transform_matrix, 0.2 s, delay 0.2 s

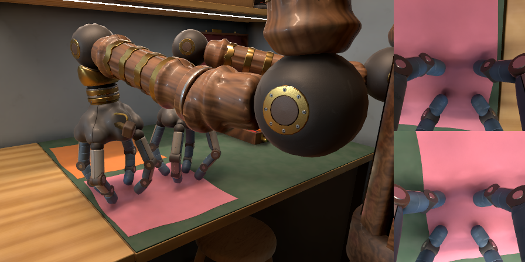R 400 171 23, -8 9 -99, 63 78 2, 59, tips 0 -40 178, 39 0 178, 0 39 178, -40 0 179. L 378 324 24, -6 -12 -99, -78 63 -3, 59, tips 0 40 179, 39 0 178, 0 -39 178, -39 0 179. Base. Camera -223 471 324, 85 -46 -28, -47 -88 3
right matrix: -0.772 0.630 -0.079 0.400 0.624 0.776 0.092 0.171 0.119 0.021 -0.993 0.023; gripper: 0.059; thumb: 0.000 -0.040 0.178; index: 0.039 0.000 0.178; middle: 0.000 0.039 0.178; ring: -0.040 0.000 0.179
left matrix: -0.623 -0.780 -0.058 0.378 -0.772 0.625 -0.116 0.324 0.127 -0.027 -0.992 0.024; gripper: 0.059; thumb: 0.000 0.040 0.179; index: 0.039 0.000 0.178; middle: 0.000 -0.039 0.178; ring: -0.039 0.000 0.179
base: 0.000 0.000 0.000

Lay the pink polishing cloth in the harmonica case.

right matrix: -0.772 0.630 -0.079 0.400 0.624 0.776 0.091 0.171 0.119 0.021 -0.993 0.022
left matrix: -0.623 -0.780 -0.058 0.377 -0.772 0.625 -0.115 0.324 0.126 -0.027 -0.992 0.021
